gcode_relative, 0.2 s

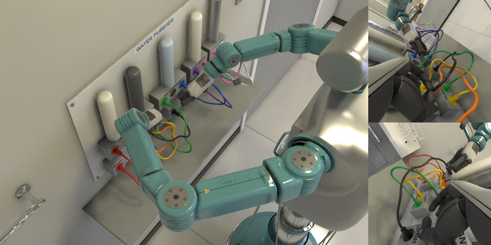R 501 54 1119, 37 18 -91, 6 97 22, 6, tips 18 32 106, 18 63 108, 6 43 74. L 504 262 1173, 26 2 -97, -6 100 0, 0, tips 19 -38 107, 21 -54 109, 7 -45 62. Base. Camera -42 794 2273, 35 -47 -81, -80 -60 0

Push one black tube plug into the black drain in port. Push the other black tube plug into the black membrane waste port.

T1 G91 G1 X-5.3 Y-19.7 Z29.8 A-0.2 B1.6 C0.1 S6.5
T2 G91 G1 X-1.2 Y-26.2 Z-1.5 A0.2 B-0.4 C-0.4 S0.0
